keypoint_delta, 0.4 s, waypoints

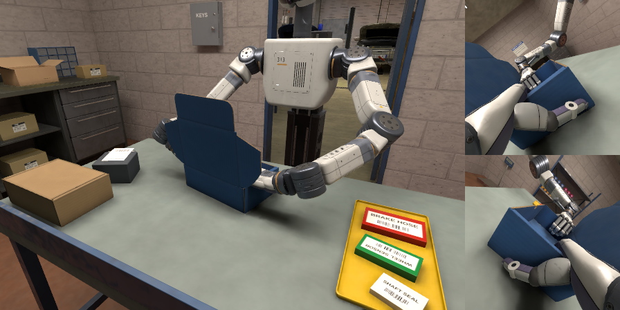R -100 445 801, 23 95 -20, 79 -30 -53, 1, tips 86 17 101, 18 33 97, 6 34 96, -9 32 92, -21 42 98. L 49 430 691, -35 88 32, 65 47 -60, 6, tips 95 -16 93, 19 -34 107, 5 -40 111, -9 -36 101, -20 -39 97. Base. Camera 450, 0 40 92, 100 1 0

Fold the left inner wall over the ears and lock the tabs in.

R496531504515496498507498502t495499505i502497501r500500500l501500499 L499503496501500500500500500t495499504i501496501m500502494r500499501l496501500 B500500500
